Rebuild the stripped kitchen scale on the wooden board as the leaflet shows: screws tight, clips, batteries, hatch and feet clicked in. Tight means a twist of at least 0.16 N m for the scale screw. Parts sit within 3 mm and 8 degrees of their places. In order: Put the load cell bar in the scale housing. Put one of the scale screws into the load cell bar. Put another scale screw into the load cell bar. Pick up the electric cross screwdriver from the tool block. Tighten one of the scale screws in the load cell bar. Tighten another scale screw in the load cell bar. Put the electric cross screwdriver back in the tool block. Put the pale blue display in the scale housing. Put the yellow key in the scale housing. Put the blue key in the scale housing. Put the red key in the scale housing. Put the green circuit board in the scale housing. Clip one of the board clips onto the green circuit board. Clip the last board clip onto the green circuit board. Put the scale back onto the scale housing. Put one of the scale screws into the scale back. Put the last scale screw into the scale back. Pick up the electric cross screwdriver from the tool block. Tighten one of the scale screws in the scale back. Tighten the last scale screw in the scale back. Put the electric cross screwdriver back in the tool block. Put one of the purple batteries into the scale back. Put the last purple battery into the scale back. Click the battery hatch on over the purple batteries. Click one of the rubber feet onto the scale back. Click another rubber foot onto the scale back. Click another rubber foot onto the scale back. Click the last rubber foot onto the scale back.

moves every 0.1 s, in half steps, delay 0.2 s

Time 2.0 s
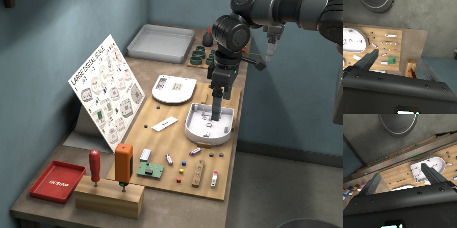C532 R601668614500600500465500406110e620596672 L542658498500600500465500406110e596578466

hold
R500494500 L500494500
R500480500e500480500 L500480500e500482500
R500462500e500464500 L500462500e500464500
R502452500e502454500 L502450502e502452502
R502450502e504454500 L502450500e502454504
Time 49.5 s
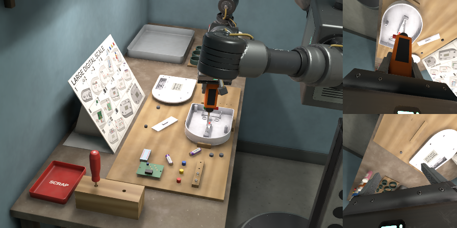C532 R558692671491599511421500439110e592597710 L544688576500587550400499501042e535612482

hold
L500506502
L500502502500504500500
L498500500500490500500
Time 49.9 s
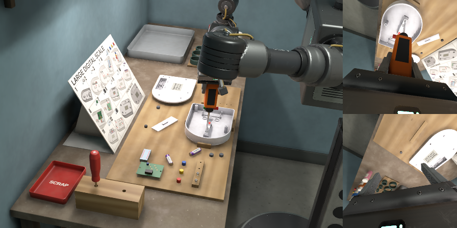C532 R558692671491599511421500439110e592597710 L544688576500587550400499501042e535612482

L498498500500478500500
L498498500500482500500
L500496500500492500500
L500490500
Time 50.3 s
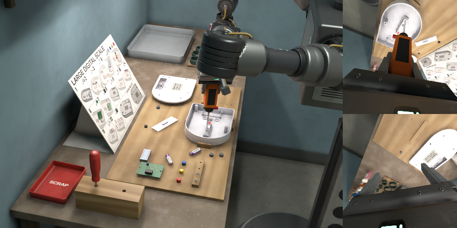C532 R558692671491599511421500439110e592597710 L543688576495587549400500492042e535611483

L500486500
L502482500
L502482502500502500500
L503488510500508500500
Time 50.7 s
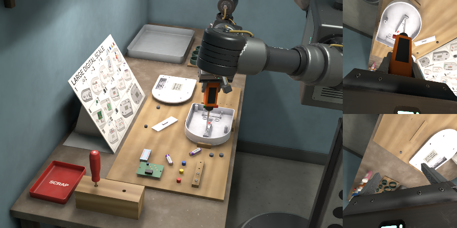C532 R558692671491599511421500439110e592597710 L543687576495587549401500490042e535610484

L506496519500514500500
L507498525500516500500e493496523
L507498523500516500500e495492523
L504498514500510500500e496500513
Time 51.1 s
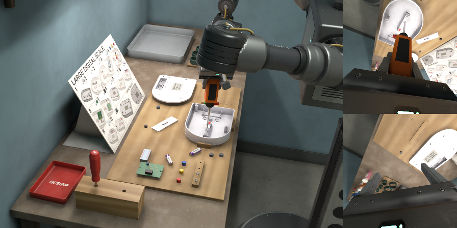C532 R558692671491599511421500439110e592597710 L544685579498587550400500497042e535609485

Le499502504
hold
hold
hold
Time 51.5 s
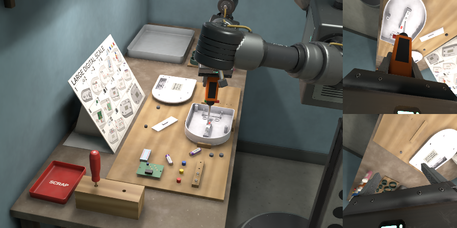C532 R558692671491599511421500439110e591597710 L545685581501587550400500503042e534608488

hold
L500502498
L499506494
L499510492
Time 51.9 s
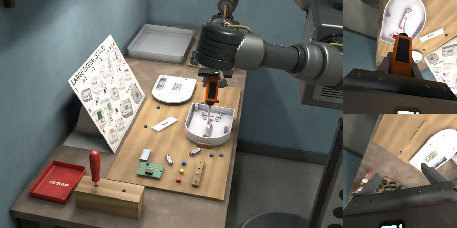C532 R558692671491599511421500439110e591597710 L545685581501587550400500503042e534608488

L501510496
L502510500
L502508502
L500508500
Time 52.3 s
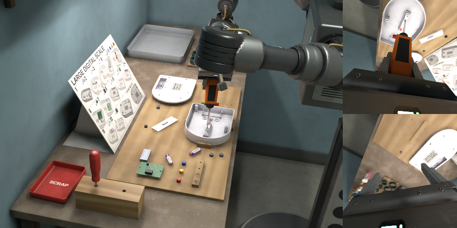C532 R558692671491599511421500439110e592597710 L544687580501587550400500503042e534610487

L500512500
L500514498
L500514498500502500500
hold
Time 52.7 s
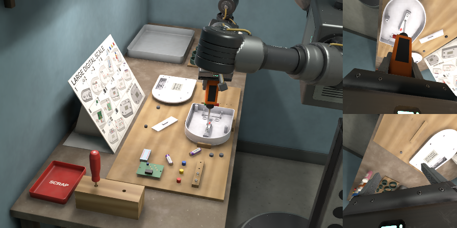C532 R558692671491599511421500439110e591597710 L545687580501587550400499503042e533611487

L498516500
hold
hold
hold
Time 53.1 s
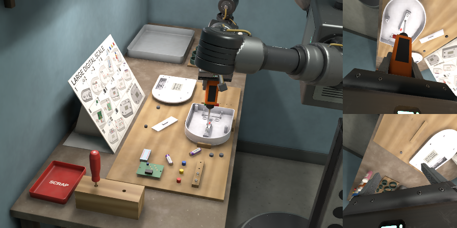C532 R558692671491599511421500439110e591597710 L545688580501587550400499503042e533611487

L498516500
hold
L500516500
hold
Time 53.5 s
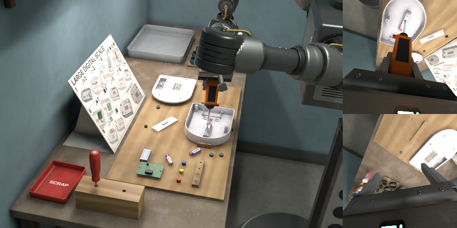C532 R558692671491599511421500439110e591597710 L545688580501587550400500503042e533611487

L498518500
hold
hold
hold
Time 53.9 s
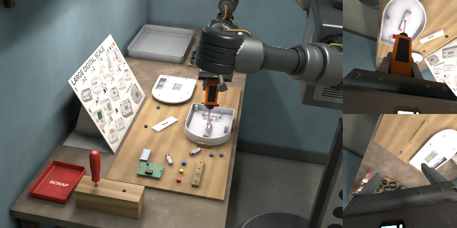C532 R558692671491599511421500439110e591597710 L545688580501587550400499503042e533611487

hold
hold
hold
hold
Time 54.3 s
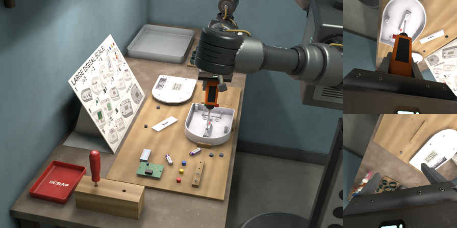C532 R558692671491599511421500439110e591597710 L545688580501587550400499504042e533611487

hold
hold
hold
L500512500
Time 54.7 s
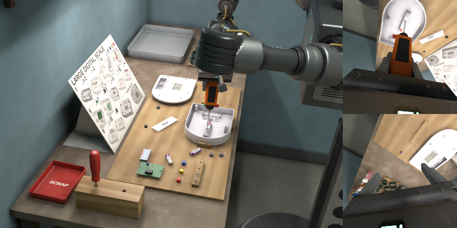C532 R558692671491599511421500439110e591597710 L545688580501587550400500503042e533612487

hold
L500512500500502500500
hold
hold
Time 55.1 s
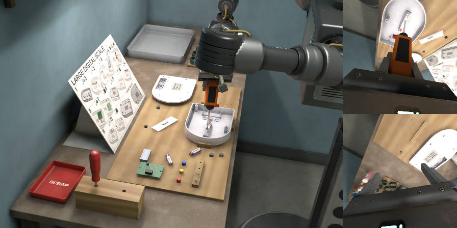C532 R558692671491599511421500439110e591597710 L544688580500587550400499502042e533612487

L500506500
L500502500500502500500
L498500500500492500500
L498498500500480500500
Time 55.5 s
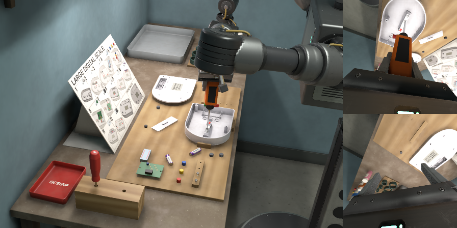C532 R558692671491599511421500439110e591597710 L544688580500587550400500501042e533612487

L498498500500482500500
L500496500
L500490500500498500500
L500482500
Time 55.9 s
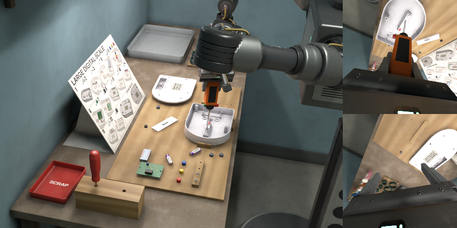C532 R558692671491599511421500439110e592597710 L544688580495587549400500491042e533611489

L500466498
L497450494500498500500e517454492
L483452476500490500500
L466464452500482500500
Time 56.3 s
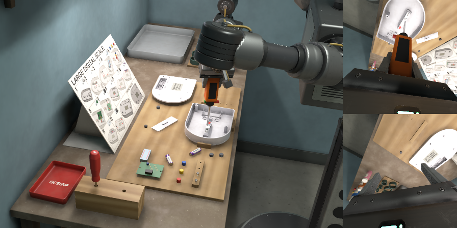C532 R558692671491599511421500439110e592597710 L544684580495587549400500490042e534608488

L446480426500474500500
L432488408500466500500
L427492402500464500500
L429492402500462500500e545512424
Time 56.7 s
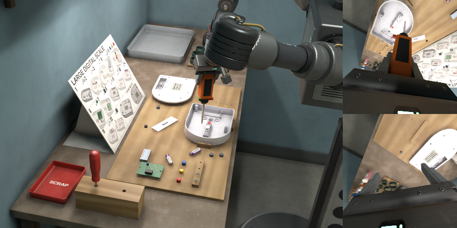C532 R558692672491599511421500439110e592597710 L535677569488587548403500475042e539603478

L432494406500462502500e546508432
L430494404498462502500
L430496404498464500500
L427498400500464500500
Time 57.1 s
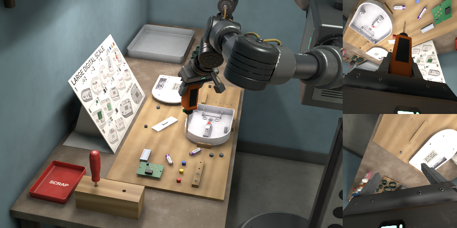C532 R558692671491599511421500439110e592597710 L520676548475587543413500450042e549606461

L429500402500464500500
L429500402500464500500e529508470
L431500402498462502500
L429500402498462502500
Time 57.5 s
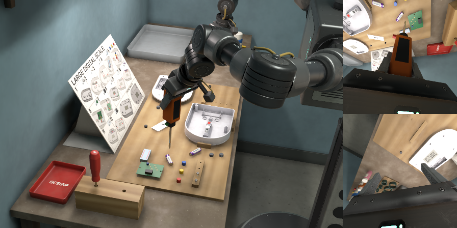C532 R558692671491599511421500439110e592597710 L505676527465587535429500429042e557610450

L431504402498462500500
L429504402500464500500
L431506402500464502500
L434506407500464502500e500500500
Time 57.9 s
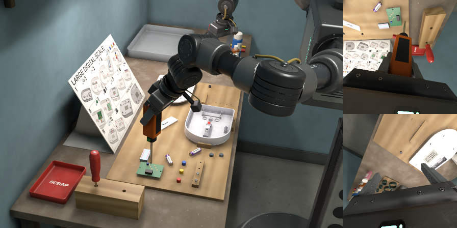C532 R558692671491599511421500439110e592597710 L490677507457587524451500413042e561612446

L444506418498468500500
L454502435498476500500
L469502458498484500500
L481500476498490502500
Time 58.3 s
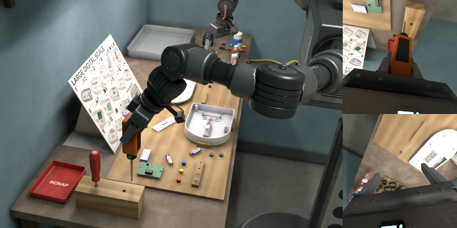C532 R558692671491599511421500439110e592597710 L477679488452587513473500404042e561613445

L491502489500494502500
L498504498
L500504502500500500500
hold
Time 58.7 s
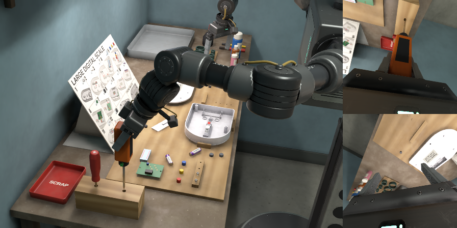C532 R558692671491599511421500439110e591597710 L473680483451587510480500402042e560614446

hold
L502496502
hold
hold
hold
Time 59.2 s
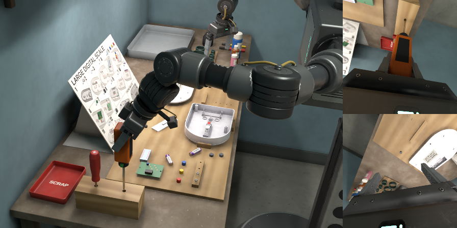C532 R558692671491599511421500439110e591597710 L473680483451587510480500402042e560614446

hold
L502502500
L502508500
L502516500
L500522502
L500532500
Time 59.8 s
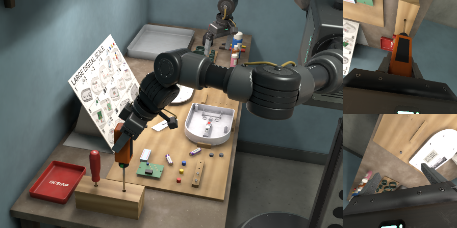C532 R558692671491599511421500439110e591597710 L473681483451587510480500402042e560615446

L502542500
L502548500
L502548500
L502540500
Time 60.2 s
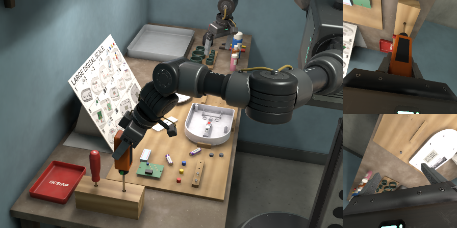C532 R558692671491599511421500439110e591597710 L473688483451587510480500402042e559618446

L502528500
L502512502
L502502502
hold
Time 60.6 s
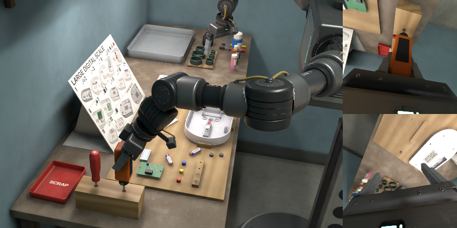C532 R558692671491599511421500439110e592597710 L473697483451587510480500402042e558622446

hold
L500500500500500500522
hold
hold
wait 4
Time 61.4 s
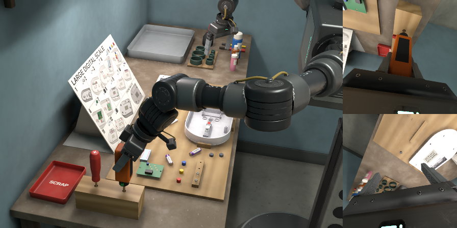C532 R558692671491599511421500439110e591597710 L473698483451587510480499402042e558622446

hold
hold
hold
L502496500
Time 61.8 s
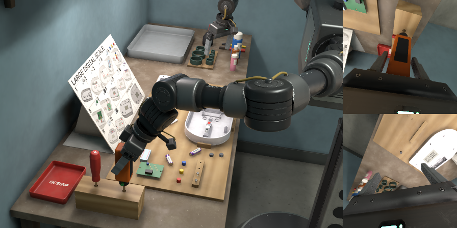C532 R558692671491599511421500439110e591597710 L473698483451587510480499402064e558622446

L514476496e515482490
L526452495
L532438494
L532438494
L532438494
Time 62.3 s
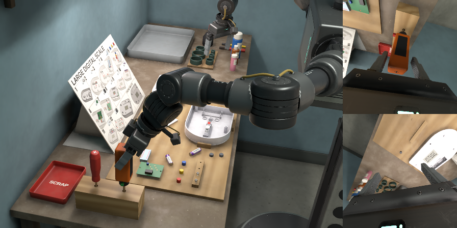C532 R558692671491599511421500439110e592597710 L476691482451587510480499402064e561620444

L530444494
L518464496
hold
hold
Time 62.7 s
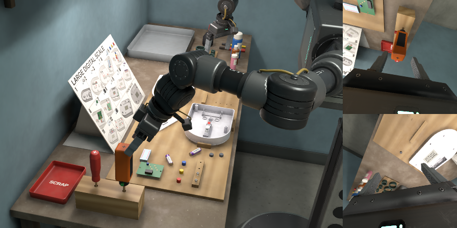C532 R558692671491599511421500439110e592597710 L483679481451586510480499402064e566616440

hold
hold
L503496524500500496504
L504494548499500490500
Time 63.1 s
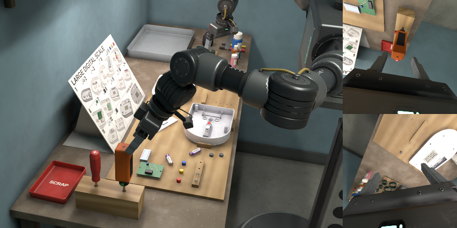C532 R558692671491599511421500439110e592597710 L483679481451587510480499402064e567616440

L505492572496500482500
L505496586495500478500e436460568
L503518592495500478500e433468577
L505544590495500478500e433486579
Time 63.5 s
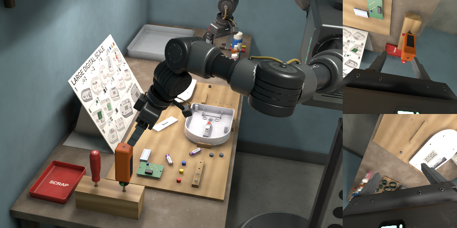C532 R558692671491599511421500439110e592597710 L484678492459591508480500402068e560612446

L507574588495500476500
L507596588497500476500
L505608590497500478500
L505610590496500480500
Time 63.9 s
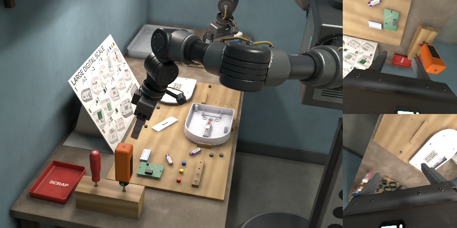C532 R558692671491599511421500439110e592597710 L485689511474597505480499402068e546609463

L507612590496502480500e445558606
L509610586496500480500e454558613
L505596576498500482500
L505578560498500486500
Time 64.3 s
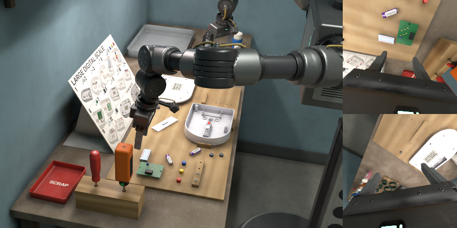C532 R558692671491599511421500439110e591597710 L486710527488599502480500402068e533620484

L503552542499500490500
L503532524499500494500
L501518510
L500514502
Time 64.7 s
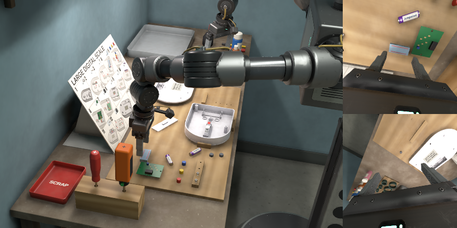C532 R558692671491599511421500439110e592597710 L487727541499600500480500402068e528631502

hold
L500502500
hold
hold
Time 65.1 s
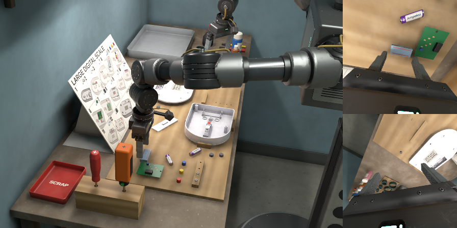C532 R558692671491599511421500439110e592597710 L487730542500600500480500402068e527634505

hold
L494512499
L490524499500498500500
L492528501
L496522500500498500500
L500512500
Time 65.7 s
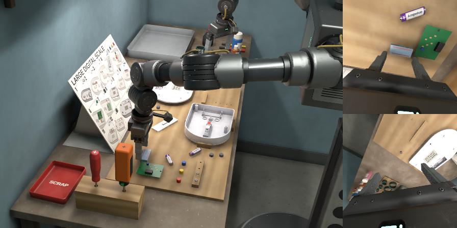C532 R558692671491599511421500439110e592597710 L486732542500600500480500402068e527635506

hold
hold
hold
L500500500500500500488
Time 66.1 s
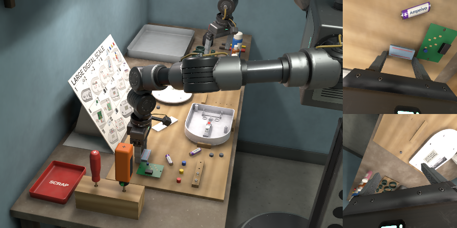C532 R558692671491599511421500439110e592597710 L486735542500600500481500402068e527638507

hold
hold
hold
hold
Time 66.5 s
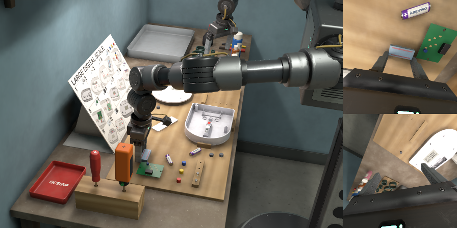C532 R558692671491599511421500439110e592597710 L486735542500600500481500402060e527638507

hold
L501498506
L501498510
L504500514
L503500512
L501500508
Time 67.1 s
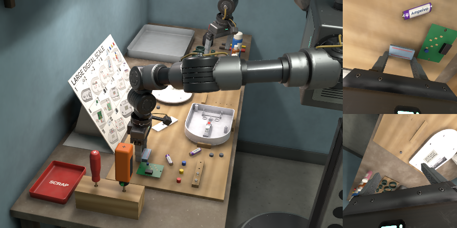C532 R558692671491599511421500439110e592597710 L486735543500600500481500402059e527638508

L500500502500500500515
L500500500500500500509
hold
hold
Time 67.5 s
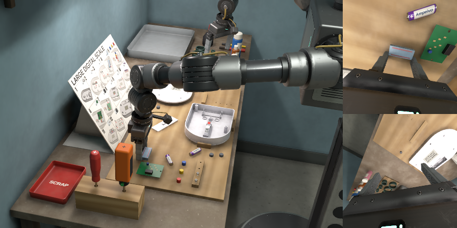C532 R558692671491599511421500439110e592597710 L486735545500600500481500402059e527638509

hold
hold
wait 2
L512496499
L522490497
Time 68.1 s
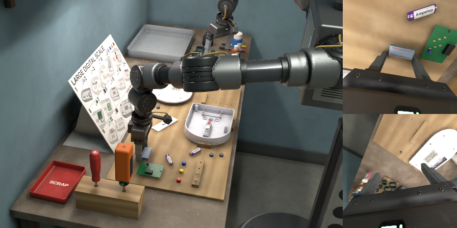C532 R558692671491599511421500439110e592597710 L486735545500600500481500402068e527638509

L524488495
L524490495
L516496496
L506498499
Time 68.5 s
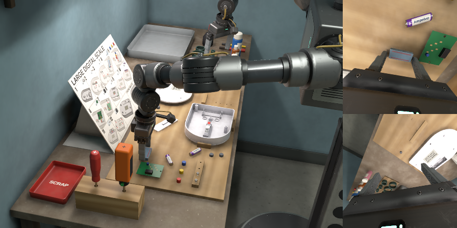C532 R558692671491599511421500439110e592597710 L489734544500600500481500402068e527637505

hold
hold
hold
L500506500
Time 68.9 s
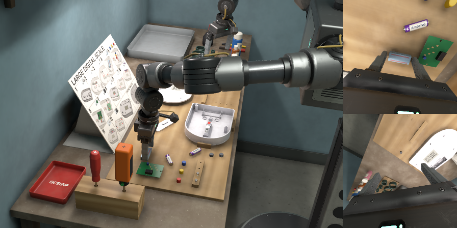C532 R558692671491599511421500439110e592597710 L491733544500600500481500402068e527636503

L500512500
hold
hold
hold
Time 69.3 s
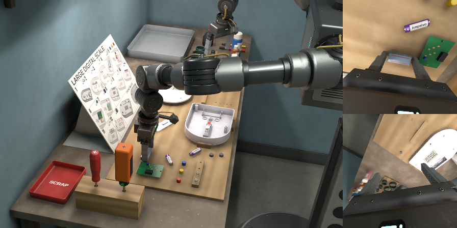C532 R558692671491599511421500439110e592597710 L491735544500600500481500402068e527637504

L502500500500500500460
L500500500500500500460
L500500498500500500460
L500500500500500500460e500494502
L500500500500500500490e502490502
